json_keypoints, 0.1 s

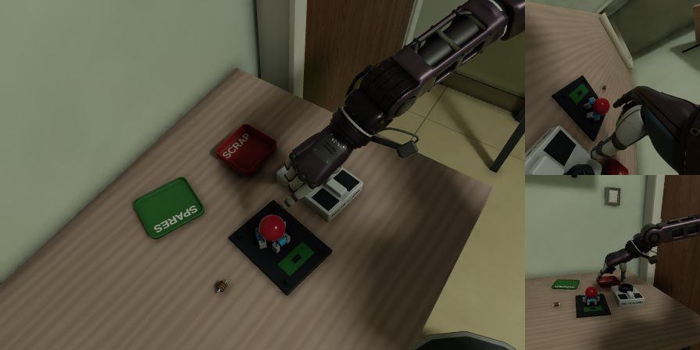R 506 -164 92, 33 -3 -94, 44 89 13, 51, tips 12 -4 105, 13 82 106, 6 36 62, -8 34 55, -18 33 50. Base. Camera 430 203 664, 21 -54 -82, -95 -31 -4
{"arm": {"points": [466.4, -160.7, 205.1, 490.5, -195.5, 87.4, 521.7, -132.5, 96.4], "thumb": [12.4, -4.3, 104.7], "index": [12.5, 81.9, 105.6], "middle": [5.5, 36.3, 62.1], "ring": [-8.0, 34.2, 55.3], "little": [-17.8, 33.0, 50.1]}, "base": [0.0, 0.0, 0.000]}

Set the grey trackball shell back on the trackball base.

{"arm": {"points": [451.4, -214.8, 207.2, 468.2, -232.8, 84.6, 498.9, -171.4, 99.9], "thumb": [12.4, -4.2, 104.7], "middle": [5.5, 36.3, 62.2], "little": [-17.6, 33.1, 50.1]}, "base": [-0.1, -0.1, 0.000]}
